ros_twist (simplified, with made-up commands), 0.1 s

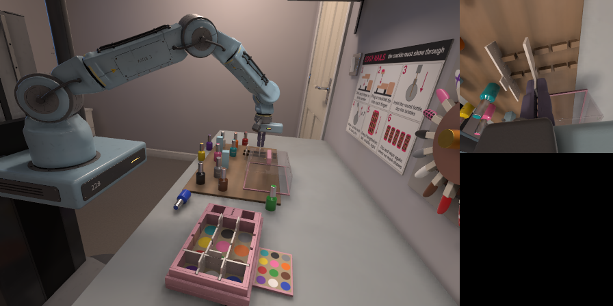R 591 367 64, 0 -1 -100, 100 1 0, 2. Base. Camera 604 -494 342, -14 92 -36, 98 18 6

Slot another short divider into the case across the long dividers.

twist: {linear: {x: 0.003, y: -0.091, z: 0.202}, angular: {x: 0.00, y: -0.01, z: -0.17}}
gripper: {position: 0.000}
cmd_vel: {linear: {x: 0.000, y: 0.000}, angular: {z: 0.00}}
